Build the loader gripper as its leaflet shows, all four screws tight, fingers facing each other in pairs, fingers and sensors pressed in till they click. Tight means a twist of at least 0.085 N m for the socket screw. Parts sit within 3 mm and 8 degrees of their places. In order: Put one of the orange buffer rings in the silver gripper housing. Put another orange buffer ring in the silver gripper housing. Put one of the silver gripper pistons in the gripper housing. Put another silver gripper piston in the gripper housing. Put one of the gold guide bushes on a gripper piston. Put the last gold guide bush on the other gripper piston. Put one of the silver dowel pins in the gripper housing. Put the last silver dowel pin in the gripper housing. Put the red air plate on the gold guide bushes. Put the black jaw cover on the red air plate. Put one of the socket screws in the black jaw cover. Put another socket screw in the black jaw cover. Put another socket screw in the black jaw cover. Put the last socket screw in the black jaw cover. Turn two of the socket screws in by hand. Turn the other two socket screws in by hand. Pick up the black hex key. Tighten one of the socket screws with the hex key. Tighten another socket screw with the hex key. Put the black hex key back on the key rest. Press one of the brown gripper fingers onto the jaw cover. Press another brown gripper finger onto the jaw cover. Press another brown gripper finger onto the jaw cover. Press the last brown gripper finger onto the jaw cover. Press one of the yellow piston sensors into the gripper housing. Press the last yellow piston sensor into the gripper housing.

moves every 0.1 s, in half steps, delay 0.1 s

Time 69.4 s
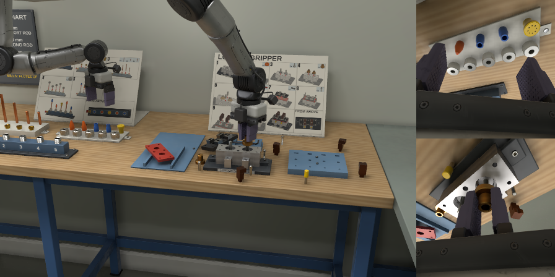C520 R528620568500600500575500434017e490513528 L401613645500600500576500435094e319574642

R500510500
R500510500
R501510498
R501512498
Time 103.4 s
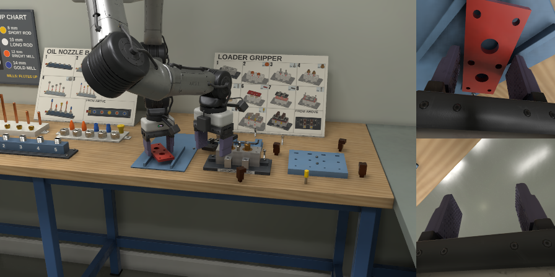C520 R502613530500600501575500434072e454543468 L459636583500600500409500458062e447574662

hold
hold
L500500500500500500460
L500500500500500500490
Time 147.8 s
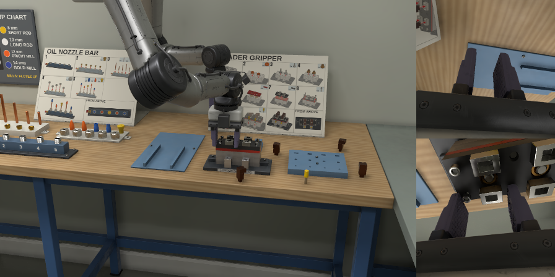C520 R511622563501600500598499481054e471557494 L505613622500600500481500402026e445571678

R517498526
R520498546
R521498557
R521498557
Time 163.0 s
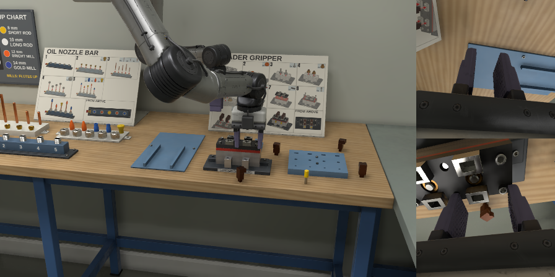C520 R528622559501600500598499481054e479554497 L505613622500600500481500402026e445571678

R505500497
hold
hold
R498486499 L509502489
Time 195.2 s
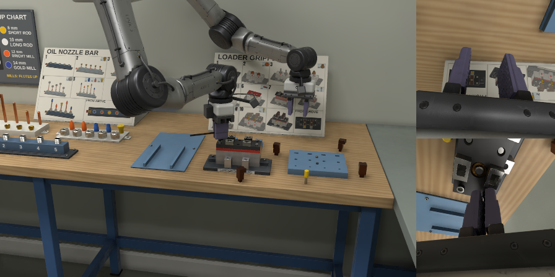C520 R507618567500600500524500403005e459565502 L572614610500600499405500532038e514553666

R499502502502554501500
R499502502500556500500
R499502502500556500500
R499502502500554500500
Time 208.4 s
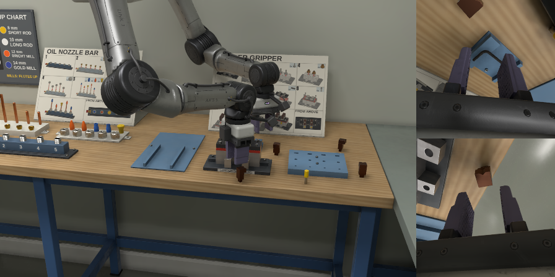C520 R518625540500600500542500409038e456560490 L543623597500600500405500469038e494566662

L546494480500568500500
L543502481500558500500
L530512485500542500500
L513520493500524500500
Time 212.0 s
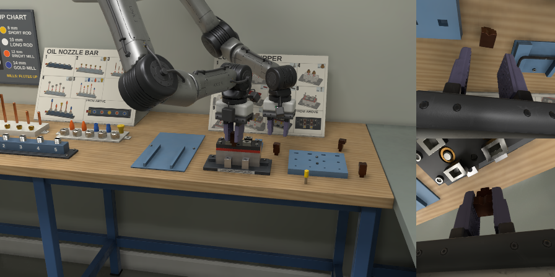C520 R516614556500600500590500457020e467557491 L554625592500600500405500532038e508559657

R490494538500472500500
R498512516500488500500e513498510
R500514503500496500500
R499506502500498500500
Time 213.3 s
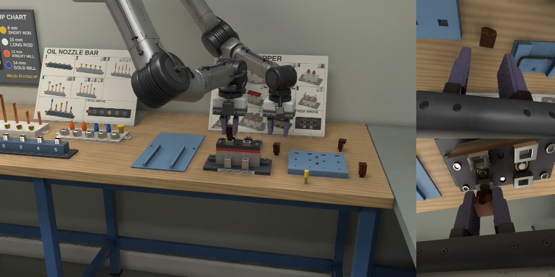C520 R514614565500600499598500481020e473557496 L554624592500600500405500532038e508559657

R500508500
R500508500
R500506500
hold
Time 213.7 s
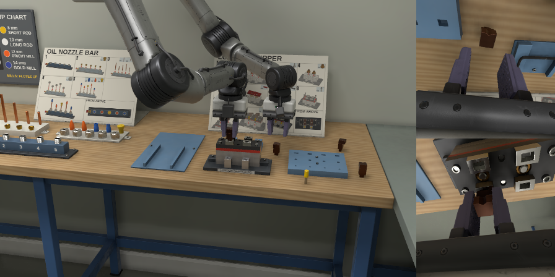C520 R514616565500600499598500481020e472558497 L554624592500600500405500532038e508559657

hold
R500500500
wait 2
R500506500
R500512500498500499500
R498516499
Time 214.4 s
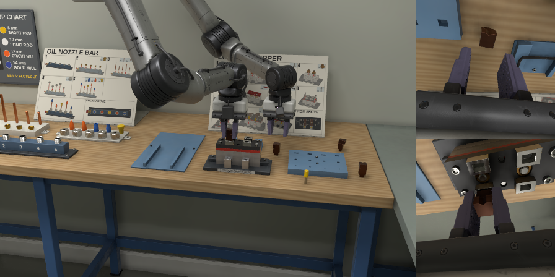C520 R514617565500600500598500481020e472558497 L554624592500600500405500532038e508559657

R498520499
R500520500
R500518500
R500508500
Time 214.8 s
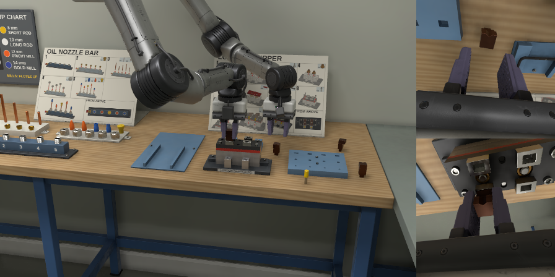C520 R514617565500600499598500481020e472558497 L554625592500600500405500532038e508559656

R500500500
R500498500
hold
hold
hold
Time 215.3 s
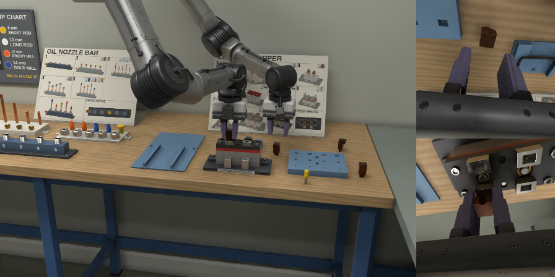C520 R514617565500600499598500481020e472558497 L554624592500600500405500532038e508559657

R500498500499500502510
hold
hold
hold
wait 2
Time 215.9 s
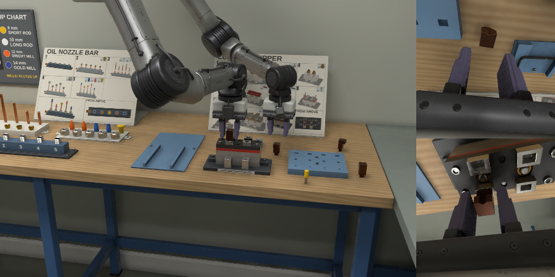C520 R514616565500600499598500481030e472558497 L554624592500600500405500532038e508559657

R500492500 L498506496
R500476500 L496518486
R508458486 L494534485
R522440466 L496548492
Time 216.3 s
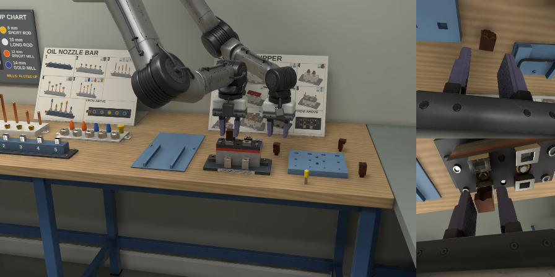C520 R514614566500600499598500481030e473557496 L554626591500600500405500532038e508559655

R540440440501500498500 L500546497
R558458411 L501532498
R563480402502500501500 L501516498
R558500413
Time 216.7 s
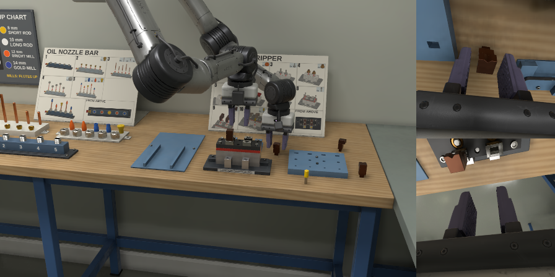C520 R522603553500600499598500481030e475550487 L553635590500600500405500532038e507560650

R542514441
R519524469
R505522491
R500512500
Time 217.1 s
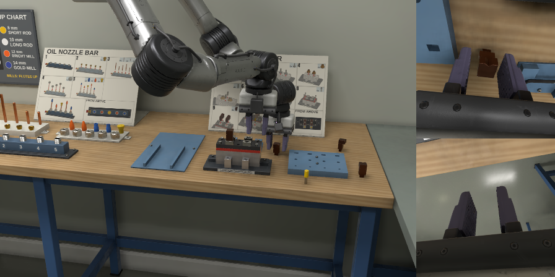C520 R532605539499600500598501481030e475546481 L553636589500600500405500532038e507560650

hold
R500500500
hold
L500502500500500500462
hold
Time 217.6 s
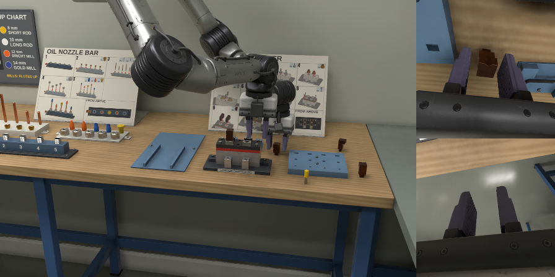C520 R532606539500600500598500481030e475546482 L553636589500600500405500532038e507560650

L500500500
hold
hold
hold
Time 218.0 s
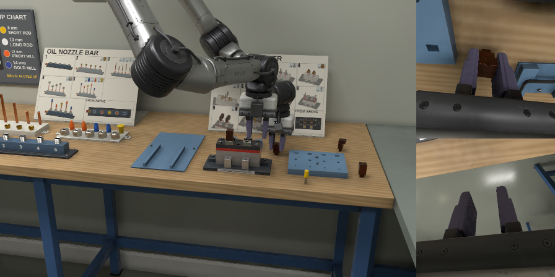C520 R531606539500600500598500481030e475546482 L553636589500600500405500532020e507560649

hold
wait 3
L500486500
L496468499
L479444491500498500500
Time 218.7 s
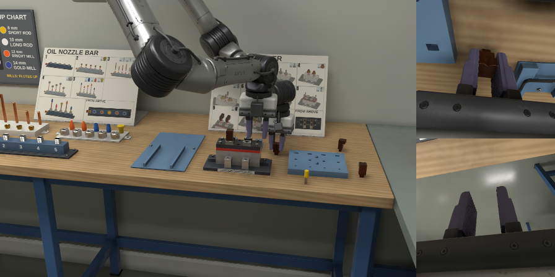C520 R531606539500600500598500481030e475546482 L553635590500600500405500532020e507560650

L458428482500494500500
L433428472500492500500
L409434464499490502500
L397444459499488502500
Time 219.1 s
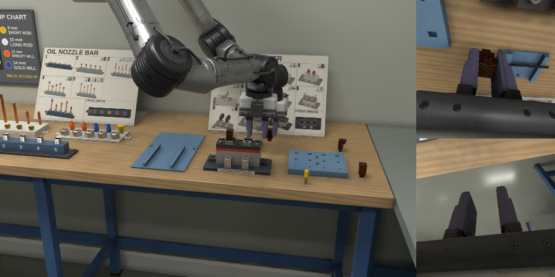C520 R532606539500600500598500481030e475546482 L545621586501600500404501528020e504562656

L395454458502490501500
L406468461502492501500
L421484468499494502500
L451502479499496502500
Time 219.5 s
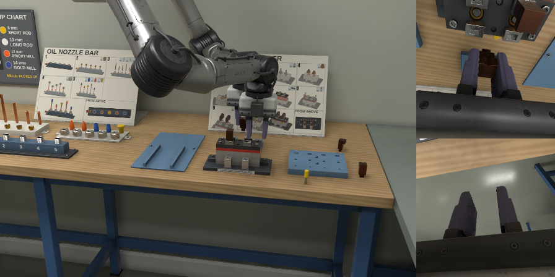C520 R531606539500600500598500481030e475546482 L523611578501600500402501521020e495566655

L479516491
L494514498
L497506500500500500500
L498502499
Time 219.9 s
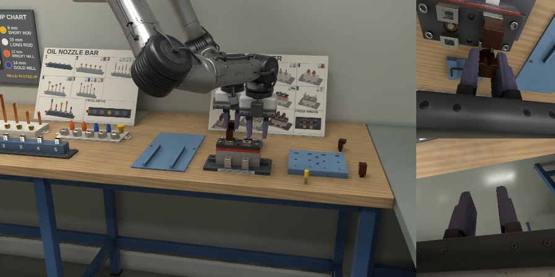C520 R532606539500600500598500481030e475546482 L516612575500600500402500519020e492568653

hold
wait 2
L500500500
L502504501
L500506503
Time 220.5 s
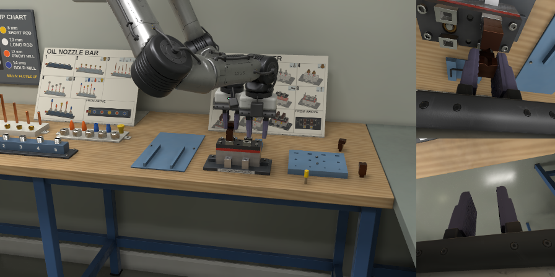C520 R531606539500600500598500481030e475546482 L516613575500600500402500519020e491568653

L500508503
L500508500
L500508500
L500508500
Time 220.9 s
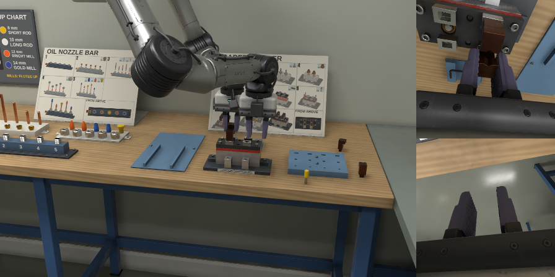C520 R531606539500600500598500481030e475546482 L516614575500600500402500519020e491568653

L500506500
L500504500
hold
hold
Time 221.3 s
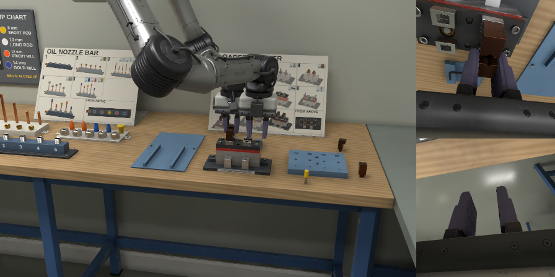C520 R532606539500600500598500481030e475546482 L516616575500600500402500519020e491568653

hold
L500506500
L501514498
L500516500
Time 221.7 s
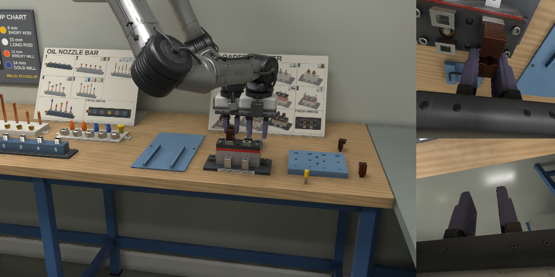C520 R532606539500600500598500481030e475546482 L516616575500600500402500519020e491568653

L500520500501500498500
hold
hold
L500508500
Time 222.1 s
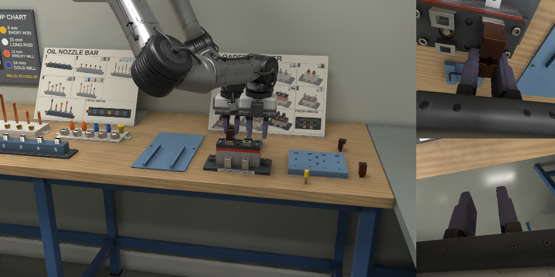C520 R532606539500600500598500481030e475546482 L516617575500600500402500519020e491568653

L500500500
L500498500
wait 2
L500498500500500500510
hold
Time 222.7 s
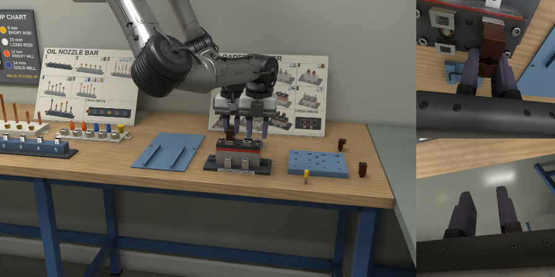C520 R532606539500600500598500481030e475546482 L516617575500600500402500519020e491568653

hold
hold
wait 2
L502498501
L502484501
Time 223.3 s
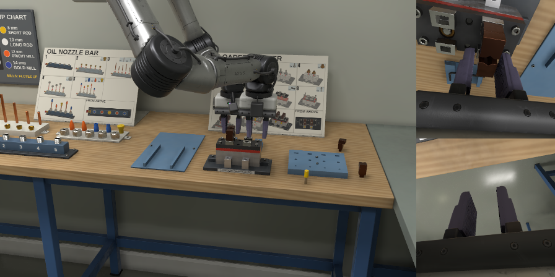C520 R532606539500600500598500481030e475546482 L516616575500600500402500519030e491568653

L506466499
L530452498
L558448497
L579468496
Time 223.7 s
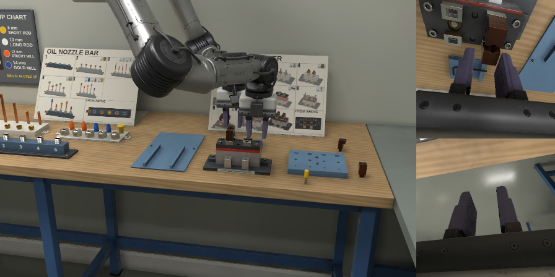C520 R531606539500600500598500481030e475546482 L519610575500600500402500519030e493567653

L587492497
L567502499
L543502501
L518504499
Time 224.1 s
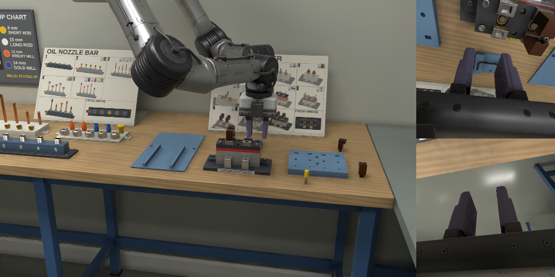C520 R532606539500600500598500481030e475546482 L536606574500600500402500519030e503562649

L506502499
hold
hold
B503500500
B513500500
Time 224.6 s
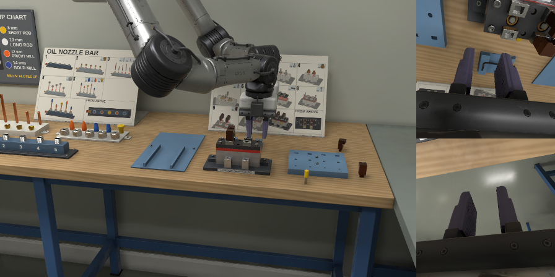C520 R532606539500600500598500481030e475546482 L538606574500600500402500519030e504562649

B527500500
B541500500
B551499500
B557499500
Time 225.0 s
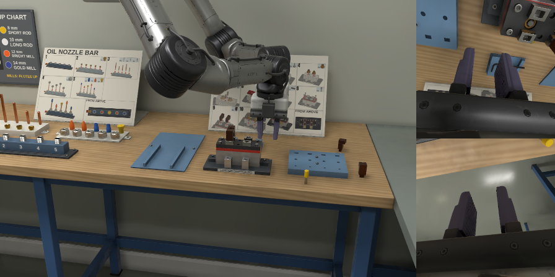C520 R542606537500600500598500481030e485546480 L548606573500600500402500519030e514562647

B559500500
B557500500
B552499500
B543499500
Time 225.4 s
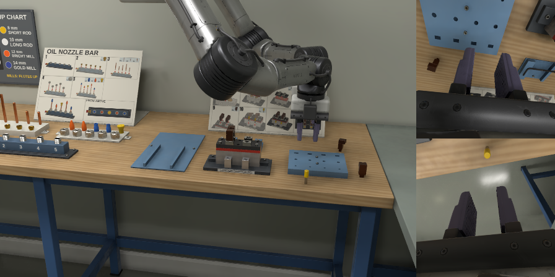C520 R567606532500600500598500481030e510546475 L574606568500600500402501519030e539562642

B531500500
B517500500
hold
hold
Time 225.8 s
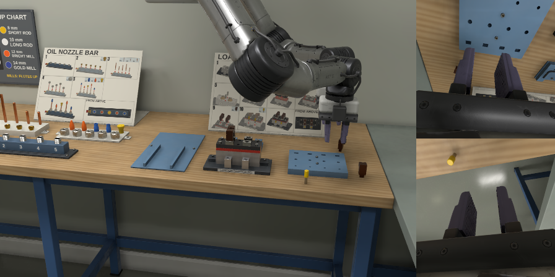C520 R582606529500600500598500481030e525546472 L589606565500600500402500519030e554562639

hold
hold
hold
hold
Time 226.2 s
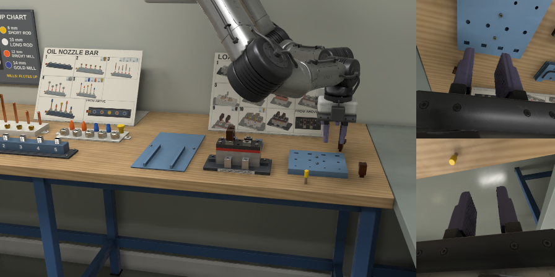C520 R581606529500600500598500481030e524546472 L587606565500600500402500519030e553562639

hold
R512504507500500500508 L511498509500492500508
R526510515 L523494516500482500500
R549520528500498500500 L537492527500468500500
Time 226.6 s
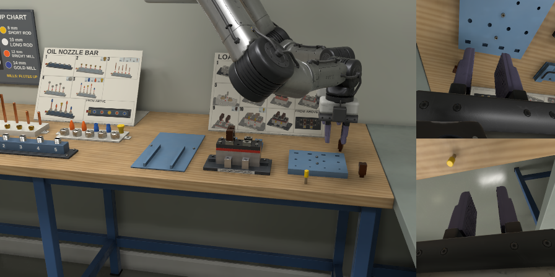C520 R583607530500600500598500481030e525547473 L589606566500600500401500515030e553562640

R567530538 L548490533500454500500
R582538547501496498500 L553490537500442500500
R590542551 L554490538500434500500
R576546542498496499500 L553490537500430500500
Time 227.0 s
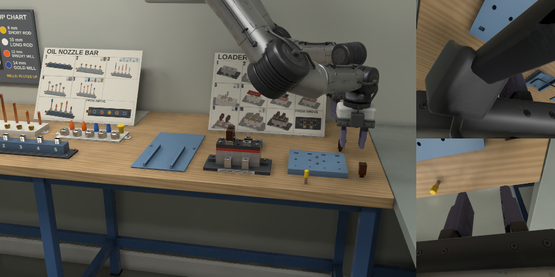C520 R598614539500600501599501483038e535549486 L600604573500600500403500477038e554561641

R556546532 L551490535500430500500
R530540516 L550492537500432500500
R511530506 L553496537500434500500
R500518500 L551504535500442500500
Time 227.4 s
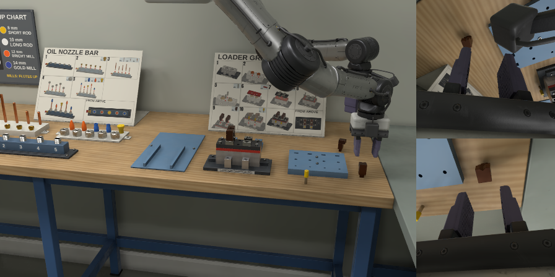C520 R609623545499600500599500484038e545549502 L611602582500600500428500431038e554561640

R500506500501500498500 L545512530500454500500
L529520521501472498500
L512522507501486498500
L502514501
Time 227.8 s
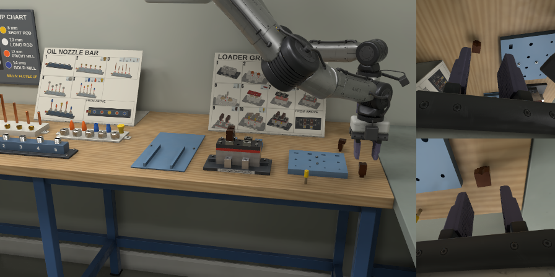C520 R609625545500600500599500485038e544549503 L620605587500600500451500413038e556560638

hold
hold
hold
R501512508
R502526517500502500500
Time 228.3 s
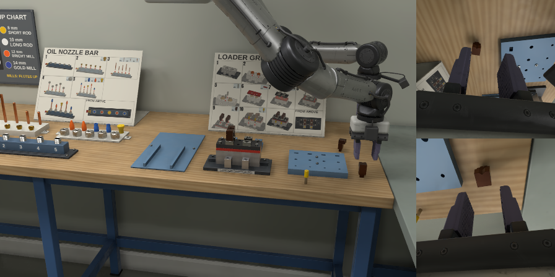C520 R609625545500600500599500484038e544549503 L619606587500600500452500412038e555560638

R500540516
R501546506500502500500
R500540500
R500524500
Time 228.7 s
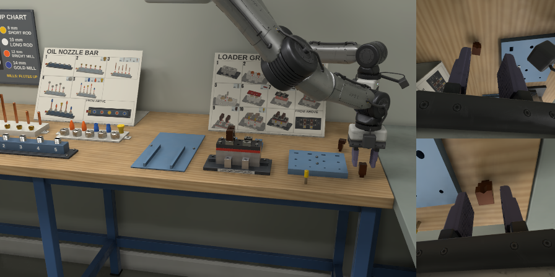C520 R609633547500600500599500483038e545551511 L619606587500600500452500412038e555560638

R500510500
hold
hold
hold
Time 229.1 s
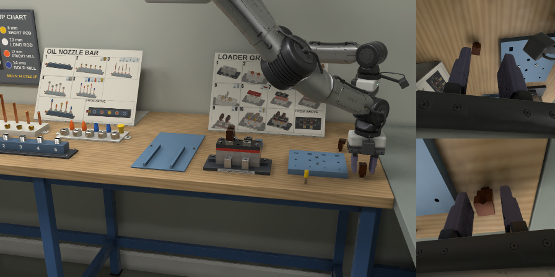C520 R609636547500600500599500483038e545551513 L619606587500600500452500412038e555560638

R500500500500500500462
hold
hold
hold
hold
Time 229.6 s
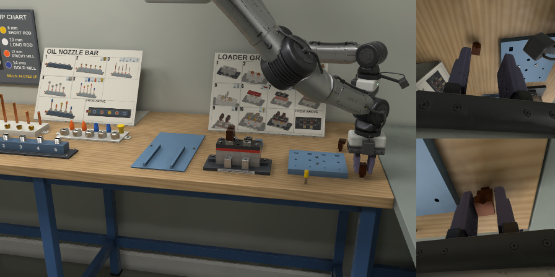C520 R609636547500600500599500483021e545551513 L619606587500600500452500412038e555560638

hold
hold
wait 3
R499486502
R493470502
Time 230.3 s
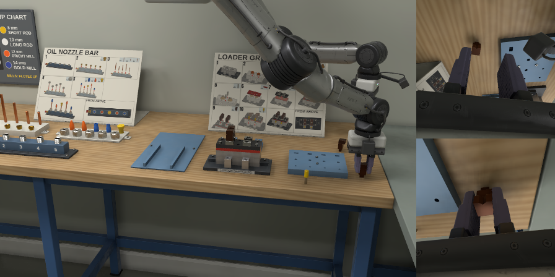C520 R609636547500600500599500483020e545551513 L619606587500600500452500412038e555560638

R469458504
R436452510
R406456515 L498502499
R391462521e446514437
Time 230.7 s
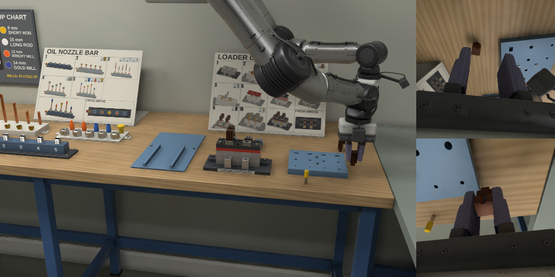C520 R599626549501600500599499483020e540553503 L620606587500600500452500412038e555560638

R386466522499502502500e445514447
R383468522e444516455
R381470521
R381470521
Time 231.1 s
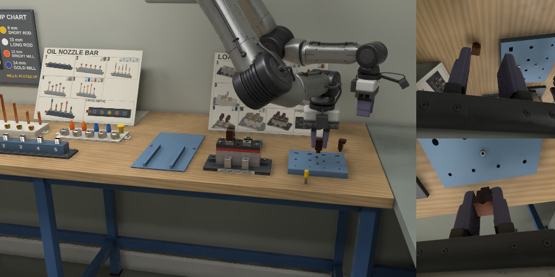C520 R574618554501600500598499482020e528556490 L620606587500600500452500412038e555560638

R383472522502502501500
R383470522
R381472521
R387476520
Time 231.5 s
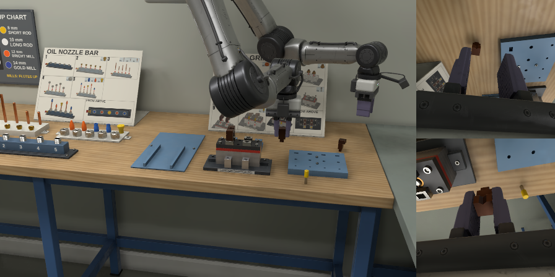C520 R548612558501600500598499481020e515559485 L619606587500600500452500412038e555560638

R401488519
R419500515
R451512510
R478518505
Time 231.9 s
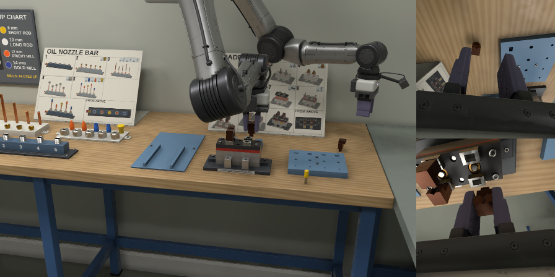C520 R528610562500600500598500481020e504562484 L619606587500600500452500412038e555560638

R496514502
R497506500
hold
hold
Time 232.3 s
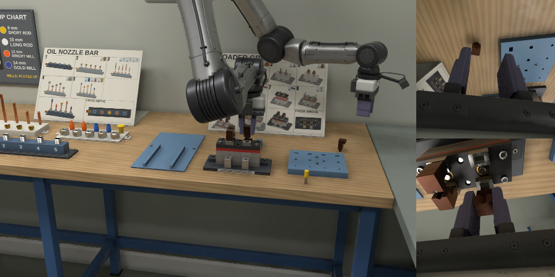C520 R527613562500600500598500481020e502563484 L619606587500600500452500412038e555560638

hold
R502500501
R502504501
R502508501500502500500
R500508503
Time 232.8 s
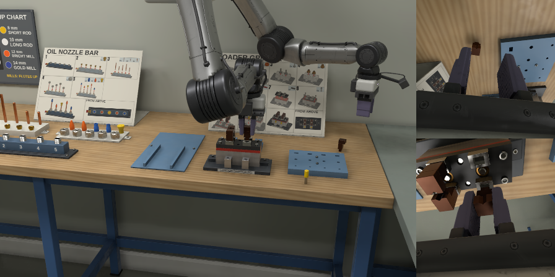C520 R527613562500600500598500481020e502563484 L619606587500600500452500412038e555560638

R500506503
R500506500
R498508499
R501510498
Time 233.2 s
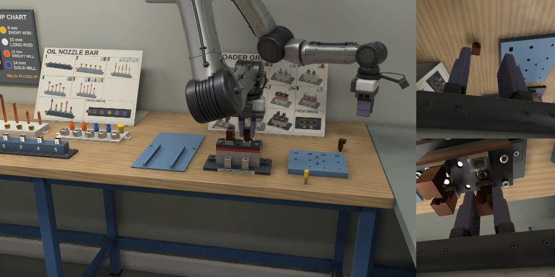C520 R527615563500600500598500480020e502564485 L619606587500600500452500412038e555560638

R500508500
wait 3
R501506498
R501512498500498500500
R501516498
